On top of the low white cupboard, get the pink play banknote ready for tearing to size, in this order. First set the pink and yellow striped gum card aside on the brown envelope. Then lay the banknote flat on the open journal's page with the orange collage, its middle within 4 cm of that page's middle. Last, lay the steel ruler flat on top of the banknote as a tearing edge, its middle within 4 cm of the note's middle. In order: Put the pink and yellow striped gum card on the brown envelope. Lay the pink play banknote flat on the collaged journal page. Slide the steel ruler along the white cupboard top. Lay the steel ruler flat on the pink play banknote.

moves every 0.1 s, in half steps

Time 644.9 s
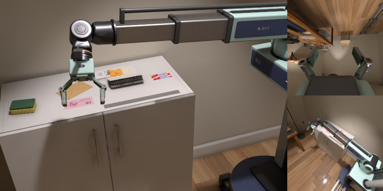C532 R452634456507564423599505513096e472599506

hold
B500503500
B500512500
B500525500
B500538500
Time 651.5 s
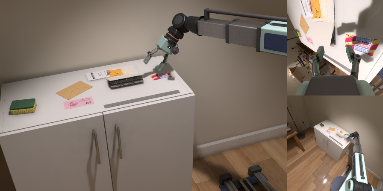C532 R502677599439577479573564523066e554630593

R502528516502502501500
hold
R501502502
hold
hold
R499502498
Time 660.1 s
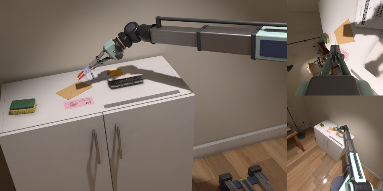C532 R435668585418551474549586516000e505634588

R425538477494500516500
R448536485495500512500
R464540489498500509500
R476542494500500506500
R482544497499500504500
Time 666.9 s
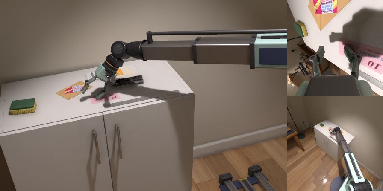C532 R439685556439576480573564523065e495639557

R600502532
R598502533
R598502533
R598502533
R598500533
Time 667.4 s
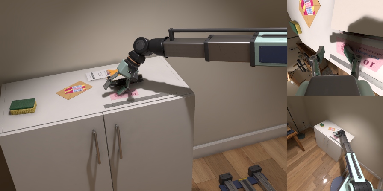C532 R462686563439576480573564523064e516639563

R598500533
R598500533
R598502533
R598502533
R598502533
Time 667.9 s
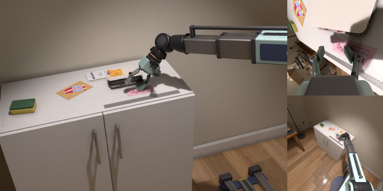C532 R484686571438576480573565523064e537638568

R598502533
R598502531
R598502533
R598500533
R596500532
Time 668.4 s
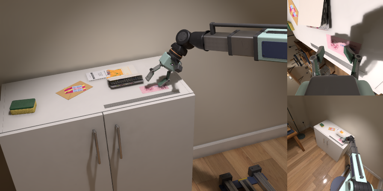C532 R506686578438576480573565523064e558638573

R584502526
R569502523
R548502518
R532500512
R518500505
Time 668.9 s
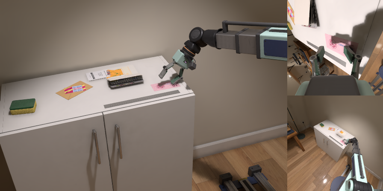C532 R519686582439576480573565523064e571638576

hold
hold
hold
R516500506
R537500513
R564498522
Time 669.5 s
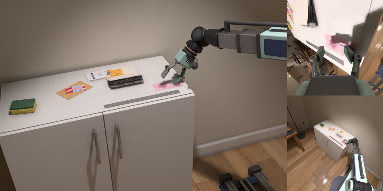C532 R522686582439577480573564523064e574638576

R578498526
R573496525
R557498519
R534500511
R518498505500500500500
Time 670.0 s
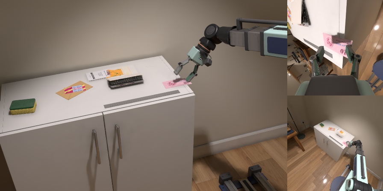C532 R536685587439576480573565523066e586637579

R511482503499500502500
R511470501498502509500
R523472502492502523500
R536484502488504539500
R545496506483506552500
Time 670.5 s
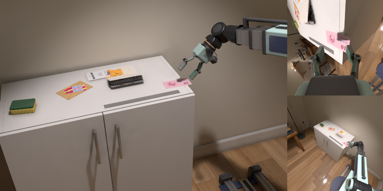C532 R539681587432570479567571521066e595637580

R546504508483506557500
R544520509483504557500
R538534510484502554500
R516536504488502545500
R491528498491502534500
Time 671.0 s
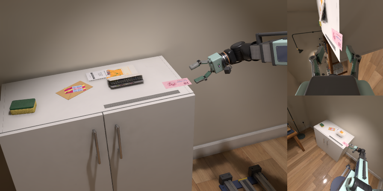C532 R549685589408530475529595508066e612659583

R469516492495500520500
R461508488497500511500
R469500492
R484500494
hold
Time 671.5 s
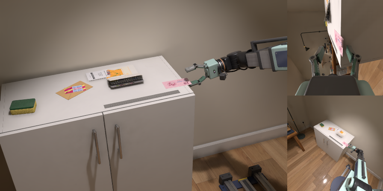C532 R543687587405520474520598505066e608665582

hold
R500500500500500500460
R500500500500500500460
R500500500500500500460
hold
R500500500500500500460
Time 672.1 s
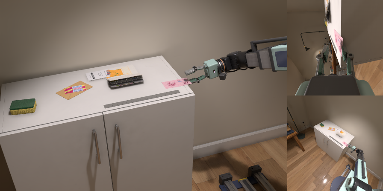C532 R543687587405520474520598505028e608665582

R500500500500500500472
hold
hold
hold
hold
R499478502501498496500
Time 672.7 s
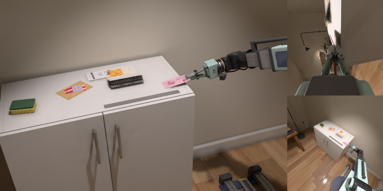C532 R543687587405520474520598505000e608665582

R493456506503496489500
R485430514504494484500
R476422525505492482500
R458430551506494484500
R442446574505498486500
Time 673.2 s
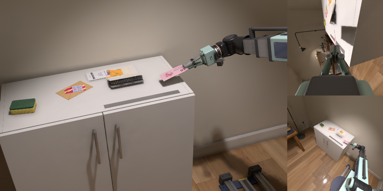C532 R539674592410532471530595509000e602649588

R430462592503500489500
R425470597504500491500
R418476595503500489500
R408482588504502491500
R398494572
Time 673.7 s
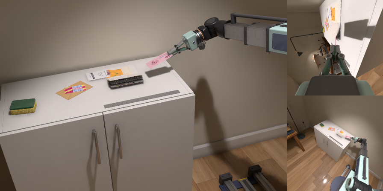C532 R522667612413540472539591512000e585640608

R386504554501502504500
R381518533498500509500
R380526517497500511500
R392528507496502509500
R410530504496502509500
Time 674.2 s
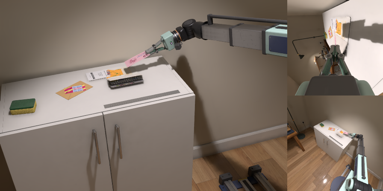C532 R496671621411536472534593511000e562645617

R436530501498502507500
R455534504498500507500
R472536506498500507500
R479540508498500507500
R486542508
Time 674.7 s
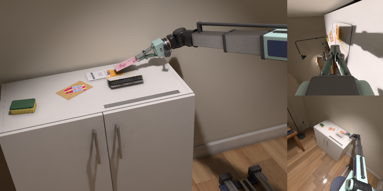C532 R486678622409530471529595509000e553655619

R488536508499500504500
R493522506
R497512503
R500504500
hold
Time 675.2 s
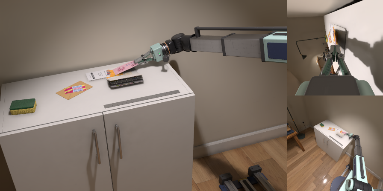C532 R484683623409528471527596508000e552661620

hold
R500500500500500500524
hold
hold
hold
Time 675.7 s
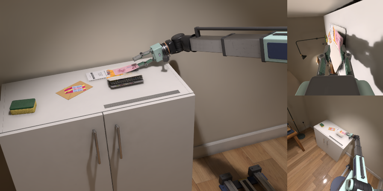C532 R484683623409529471527596508030e552661620

hold
hold
R498500501503500495500
R496500499506500484500
R493502496509500473500
R490504494509500464500
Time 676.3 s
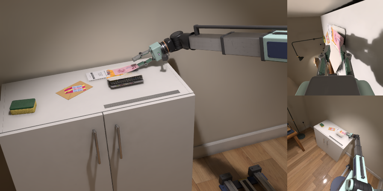C532 R483683622411537472535593511030e550657620

R491504496512500461500
R493504498512500461500
R496504499514500461500
R500504500512500461500
R500506500512500461500
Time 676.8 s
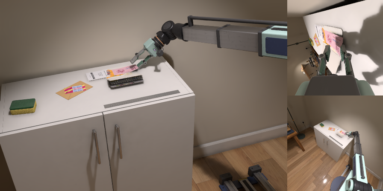C532 R482684622426563477560577519030e541644617

R502510501512500461500
R502512501514500461500
R502508501514500459500
R504506501512500461500
R509504504511500466500
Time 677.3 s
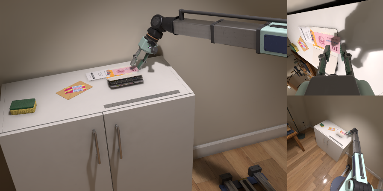C532 R483686622449584484580554525030e530636614

R514498505
R519490507501500498500
R523478508495500514500
R523464508493500521500
R522450506493500519500
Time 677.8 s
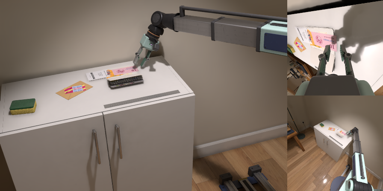C532 R487683624450585484582552526030e533632615

R520444505494500516500
R516452506497500511500
R509472502
R502490501
hold
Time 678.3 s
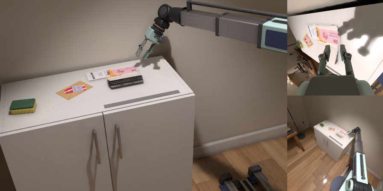C532 R490675624444581482577559524030e539627616

hold
R503486482496506499470
R506470463491510498500
R513450434487518497500
R516442415482526495500
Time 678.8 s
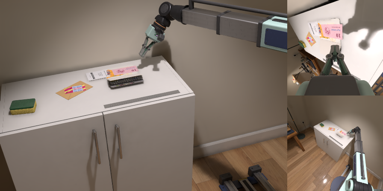C532 R491669617444581482579559515000e540623611

R518452402471542492500
R521472395459556488500
R520488393453566486500
R520496391451568487500
R520498391450570485500
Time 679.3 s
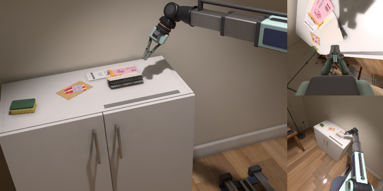C532 R495664593443580482579548462000e546618590

R521500390448570485500
R521500390448570485500
R521504390449568487500
R519522397453562488500
R517544410459554488500
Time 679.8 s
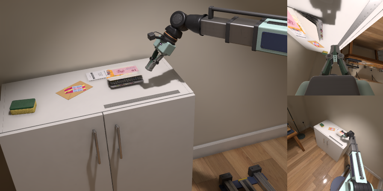C532 R499666569441579482549517415000e553619567

R515568427468542490500
R511582443477530492500
R509580458484522496500
R506568469489516497500
R503552481
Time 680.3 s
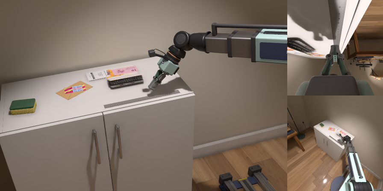C532 R502682558441579482531501405000e556633556

R501540489496504499500
R501532498
R502528499
hold
R500508500
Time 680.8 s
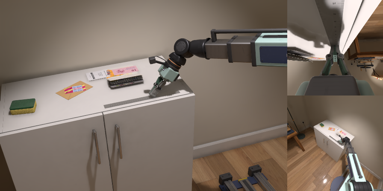C532 R502688557441578482530500404000e556639555

hold
hold
R514504505
R529504508
R552504517
R569504523
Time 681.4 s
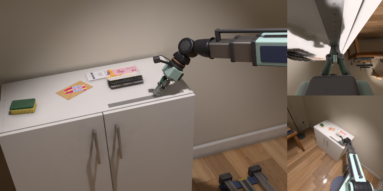C532 R507688559441578481530500404000e560639556

R578504526
R582504527
R584504526
R584504526
R585504528
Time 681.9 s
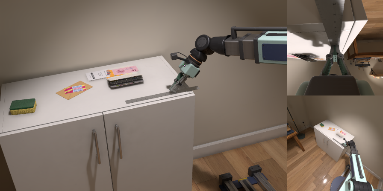C532 R525688565440578481529500404000e576639559

R580504528
R569504523
R550502517
R529494508
R514486505
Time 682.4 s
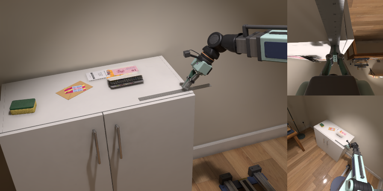C532 R537688569441578481530500404000e588638562

R504486501
hold
R500498500
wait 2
R511500503500500500540
R521500507500500500540
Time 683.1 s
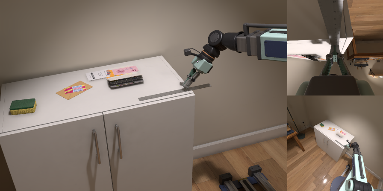C532 R538686569441579481530500404000e589636562

R531500508500500500540
R534502509500500500540
R534504511500500500524
R532508510
R521516507
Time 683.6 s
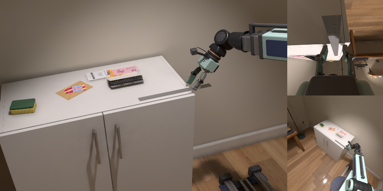C532 R545687571441578481530500405045e595637563

R511520503
R502518501
hold
hold
hold
R500500500500500500460
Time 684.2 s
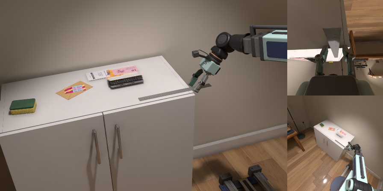C532 R546690572441579481530500405045e596639564

R500500500500500500460
R500500500500500500460
hold
R500500500500500500469
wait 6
R498480499
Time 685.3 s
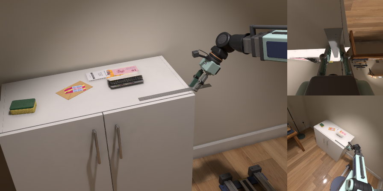C532 R546690572441579481530500405025e596639564

R493458496
R488430495
R482414497500500500500
R468412513
R452424530
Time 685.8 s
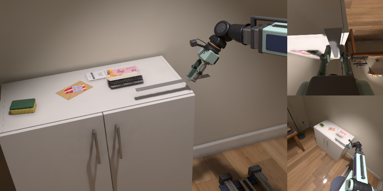C532 R543675571442579482530500405025e593627563

R433454556500500500500
R419478576
R411496589
R410502594
R410502594
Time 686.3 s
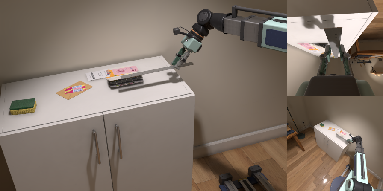C532 R526669588442579481530500405025e576623580

R412502593
R409502592
R411502591
R412504589502502499500
R418510585
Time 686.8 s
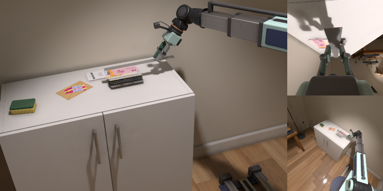C532 R507670608442579482530500405025e557624600

R427522574
R439536563500500500500
R449550549
R457558541
R469554531
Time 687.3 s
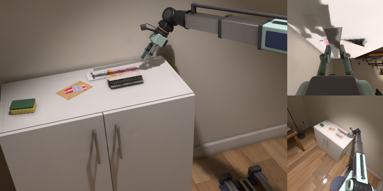C532 R493678622442580482529500404025e543631614

R477544523
R487534512
R493526506
R499522502
R501520502
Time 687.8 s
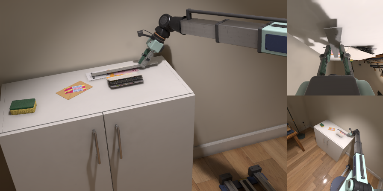C532 R490686625442580482529500404025e540638617

R500514500
hold
hold
R500502500500500500525
hold
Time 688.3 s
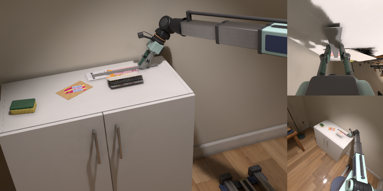C532 R490688625442580482529500404025e540639617

hold
hold
hold
hold
R500496500
R500486500
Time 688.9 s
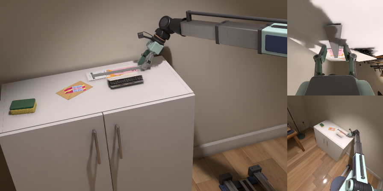C532 R490688625442580482529500404050e540640617

R502470499
R506452500
R515438500
R529424500
R543414498
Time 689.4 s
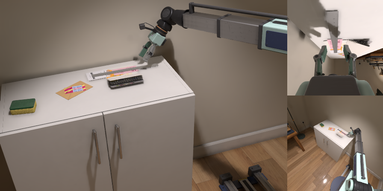C532 R493676625442580482529500404050e542630617

R553408498
R555410497
R549422499
R537438500
R522462498
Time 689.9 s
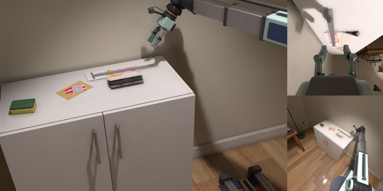C532 R504658625442580482529500404050e552614616

hold
hold
hold
hold
hold
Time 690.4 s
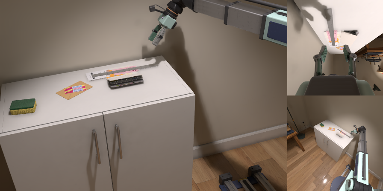C532 R504657625442580482529500404050e553612616

hold
hold
hold
hold
hold
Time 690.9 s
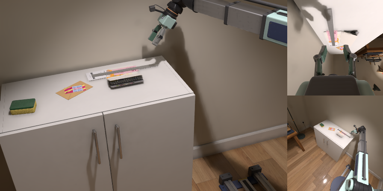C532 R504657625442580482529500404050e553612616

done
